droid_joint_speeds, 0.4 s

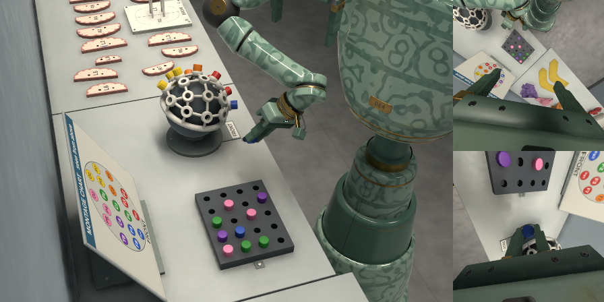R joints 64 37 -122 124 71 -127 -104, 293 -251 959, 38 -47 -80, 86 -14 49, 23. L joints 130 -6 -102 63 -88 116 -152, 405 -74 1413, 0 0 -100, 0 100 0, 110. Torso joints 510. Base. Camera 1180 427 1959, -55 -48 -69, -67 74 2

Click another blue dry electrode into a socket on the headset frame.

[0.01, -0.13, -0.30, -0.02, 0.70, -0.67, 0.33, 0.89, 0.00, 0.00, 0.00, 0.00, 0.00, 0.00, 0.00, 0.00, 0.000, 0.000, 0.000, 0.000]
